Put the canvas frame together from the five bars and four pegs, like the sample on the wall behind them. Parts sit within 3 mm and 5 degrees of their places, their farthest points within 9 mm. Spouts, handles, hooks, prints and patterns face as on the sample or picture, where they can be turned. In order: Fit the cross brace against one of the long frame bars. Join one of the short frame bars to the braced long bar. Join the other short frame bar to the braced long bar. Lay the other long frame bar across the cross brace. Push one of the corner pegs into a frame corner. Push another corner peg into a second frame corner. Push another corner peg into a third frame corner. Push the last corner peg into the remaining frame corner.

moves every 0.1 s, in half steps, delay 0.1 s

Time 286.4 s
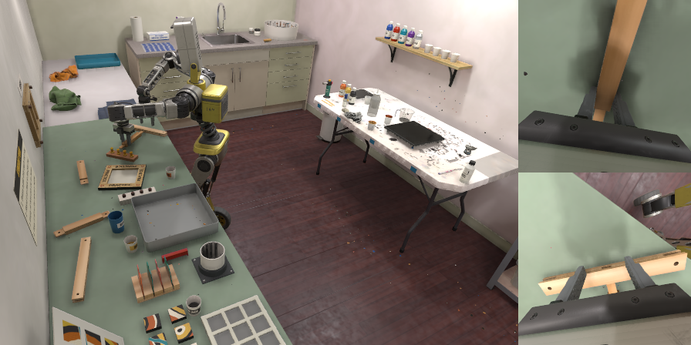C533 R339758768500600500595500469070e370671824 L322766714500600500595500470029e343685650

R500530498
R500536498
R498532498
R500518500
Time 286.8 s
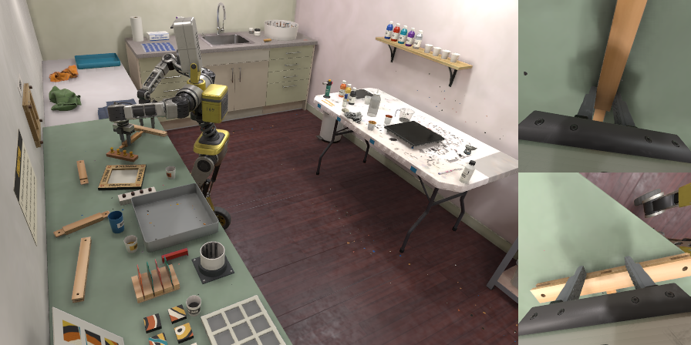C533 R339765768500600500595500469070e369675823 L322766714500600500595500470029e343685650

R500506500
hold
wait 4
R499500496 L502500502
R499500494 L503500504500498500500
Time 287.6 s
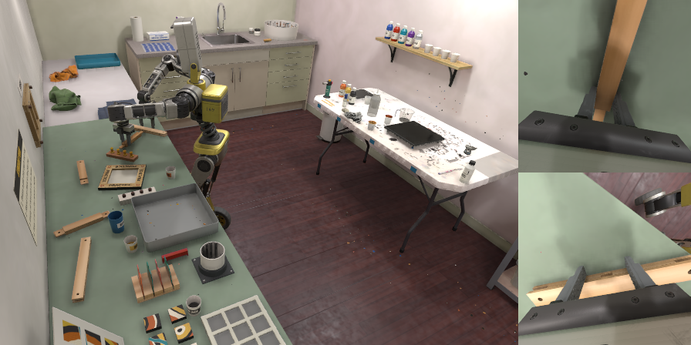C533 R339766767500600500595500469070e369675823 L322766714500600500595500470029e343685650

R499500494 L503500506
R499500496 L504500510
R499500494498498500500 L504498512
R497498492 L504498514502500500500
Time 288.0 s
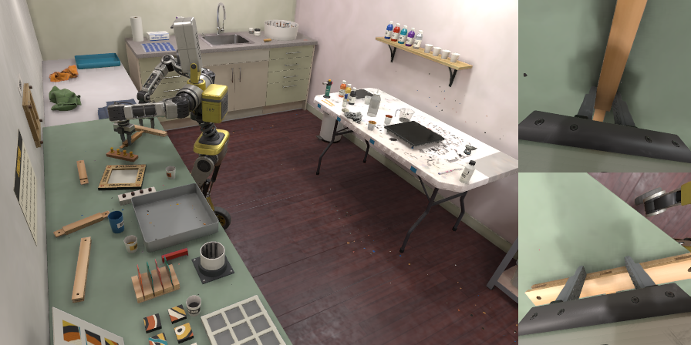C533 R339766766500600500595500469070e368676822 L323766715500600500596500471029e342685651

R496498488496500503500 L505498517504502499500e497496509
R495496485494500503500 L507498521506502499500e495498509
R495496483 L508498525e496500511
L510498527e496502511
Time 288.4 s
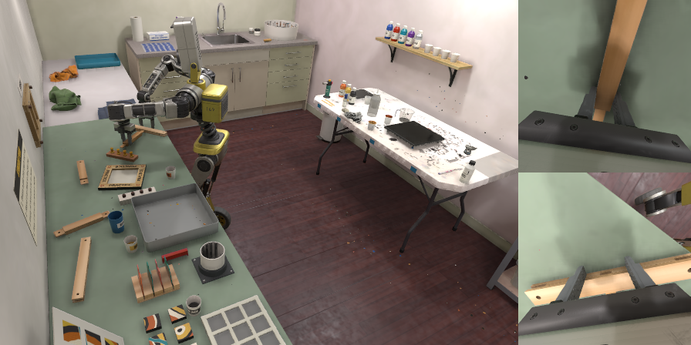C533 R339766767500600500595500469070e368675822 L323766716500600500596500471029e342684652

L508498527e496500513
L508498527
hold
L507498521
